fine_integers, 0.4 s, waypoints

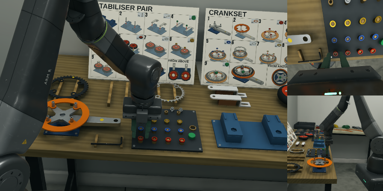R 354 -341 34, 0 0 -100, -11 -99 0, 28. Base. Camera -441 -231 737, 81 -11 -57, -10 -99 5
35440,-34066,3351,-31338,1784,18,2839,0,0,0

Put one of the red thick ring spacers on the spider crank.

35535,-34135,2235,-31377,1842,-21,2839,-33,106,-4
